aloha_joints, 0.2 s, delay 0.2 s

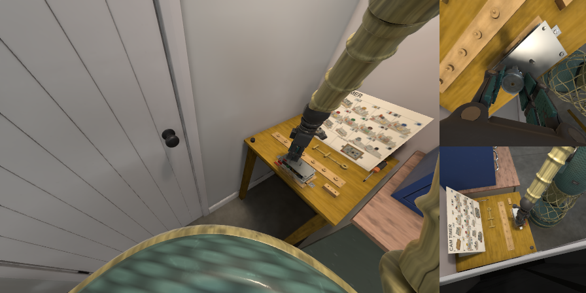R joints 146 -3 -6 118 12 -29 95, 648 -253 887, 0 -1 -100, -95 31 0, 39. Torso joints 563. Camera 129 14 1413, 69 12 -72, 17 -98 0
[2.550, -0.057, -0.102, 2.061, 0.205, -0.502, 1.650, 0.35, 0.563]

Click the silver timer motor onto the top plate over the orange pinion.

[2.538, -0.053, -0.098, 2.065, 0.210, -0.478, 1.647, 0.26, 0.563]
